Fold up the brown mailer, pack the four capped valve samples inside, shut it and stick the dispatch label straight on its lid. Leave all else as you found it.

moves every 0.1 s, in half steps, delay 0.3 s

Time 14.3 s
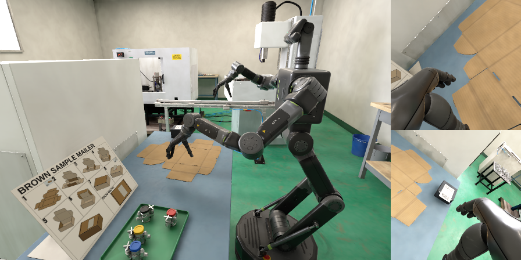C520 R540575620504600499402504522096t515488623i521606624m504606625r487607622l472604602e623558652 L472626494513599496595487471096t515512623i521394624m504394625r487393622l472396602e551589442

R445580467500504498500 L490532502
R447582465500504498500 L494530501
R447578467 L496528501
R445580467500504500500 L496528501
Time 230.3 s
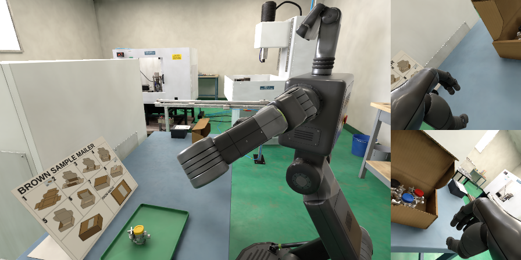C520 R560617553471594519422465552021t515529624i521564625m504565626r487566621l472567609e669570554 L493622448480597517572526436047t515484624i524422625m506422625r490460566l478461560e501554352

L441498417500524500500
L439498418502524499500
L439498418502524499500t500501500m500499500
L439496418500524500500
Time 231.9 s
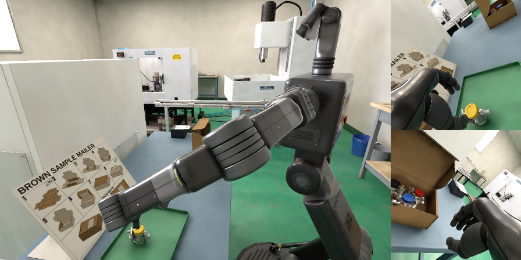C520 R560617553472594520422466552021t515529624i521564625m504565626r487566621l472567609e669570554 L446622383495596526520526406049t515485624i524421625m506421625r490460566l478461560e513539337

hold
L500500503
hold
L501498504
hold
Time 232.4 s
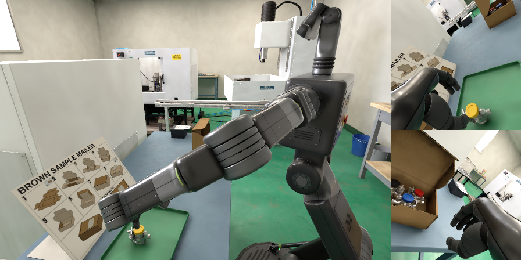C520 R560617553472594520422465552021t515529624i521564625m504565626r487566621l472567609e669570554 L446621382494597525520526406049t515485624i524421625m506421625r490460566l478461560e513539337

hold
hold
L498522507
L496544511
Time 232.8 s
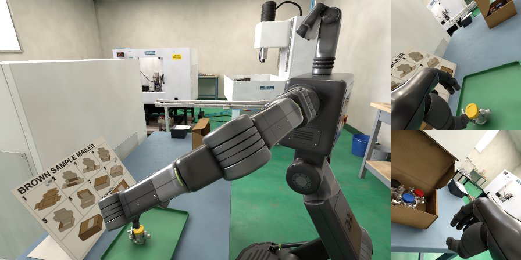C520 R560617553472594520422465552021t515529624i521564625m504565626r487566621l472567609e669570554 L446621383494597525520526406049t515485624i524421625m506421625r490460566l478461560e513539337

L497552513
L498546510i500501500
L498536507
L501526504i500500501
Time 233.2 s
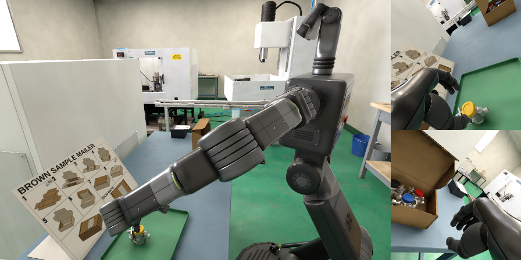C520 R560617553472594520422465552021t515529624i521564625m504565626r487566621l472567609e669570554 L445629384495597526520526406049t515485624i524421625m506421625r490460566l478461560e510542340

L501522502t500499500i500501500m500501500
L501520502
L501512502
hold
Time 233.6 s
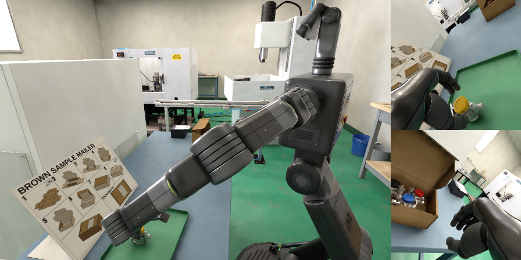C520 R560617553472594520422465552021t515529624i521564625m504565626r487566621l472567609e669570554 L445636385495597525520526406048t515485624i524422626m506421625r490460566l478461560e507546343

hold
Lt500498500i500502500m500503500
Lt500495500i500504500m500505500
Li500504500m500505500
Lt500496500i500504500m500505500
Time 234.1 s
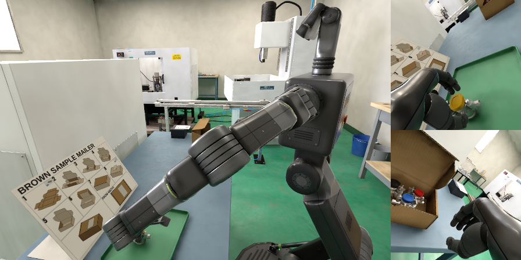C520 R560617553472594520422465552021t515529624i521564625m504565626r487566621l472567609e669570554 L445638385494597525520526406046t515484624i524423625m506423625r490460566l478461560e506547344

Lt500497500i500504500m500505500
Lt500497500i500504500m500505500
Lt500497500i500504500m500505500
Lt500497500i500504500m500505500
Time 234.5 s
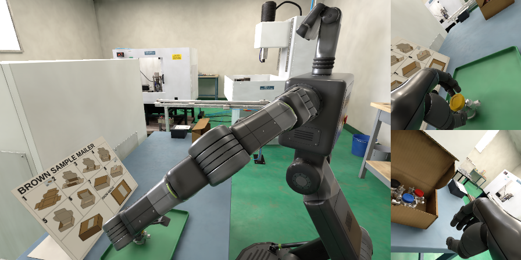C520 R560617553472594520422465552021t515529624i521564625m504565626r487566621l472567609e669570554 L445638385494597525520526406035t515479624i524429625m506429625r490460566l478461560e506547344

Lt500496500i500504500m500501500
Lt500501500i500504500
Li500504500m500500499
Lt500494499i500501500m500504499
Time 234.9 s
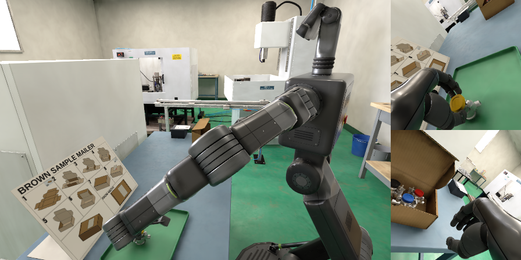C520 R560617553472594520422465552021t515529624i521564625m504565626r487566621l472567609e669570554 L445638385494597525520526406028t515477624i524434625m506433626r490460566l478461560e506547344

Lt501481496i499506498m499509497r500499498l500500498
Lt503471491i498511496m499514495r500500497l501500497
L500494503t503470490i498514495m499516494r500500497
L500480503t502470489i498515495m500517493r500500497l501499497
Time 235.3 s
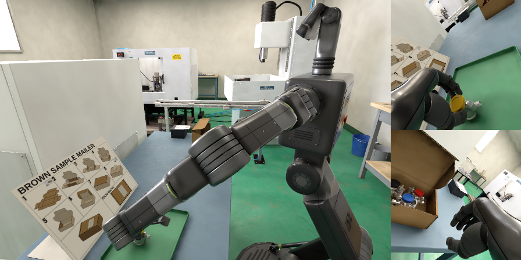C520 R560617553472594520422465552021t515529624i521564625m504565626r487566621l472567609e669570554 L445638385494597525520526406026t515475624i524435625m506433625r490460566l478461559e506547344

L501458502r500500497
L501428502i498514495r500500497l500500498
L505406506r500500497l500500498
L522424529500494500500
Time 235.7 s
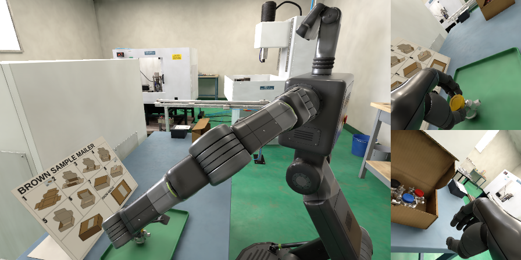C520 R560617553472594520422466552021t515529624i521564625m504565626r487566621l472567609e669570554 L445634385495597525520526406023t515474624i524437625m507434625r490460561l479460555e508545342

L541454555502486499500r500499497l500499498
L556478576502478499500e538480468
L563488585500476500500
L566492591500476500500r499499499l500499499
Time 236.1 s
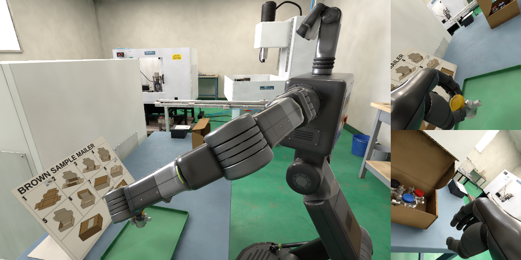C520 R560617553472594520422465552021t515529624i521564625m504565626r487566621l472567609e669570554 L449619390493597525525526407023t515474624i524437625m507434625r490459558l479460553e516537335

L563496585500476500500
L549496568500480500500
L534496547500486500500r500499499
L526496538500490500500
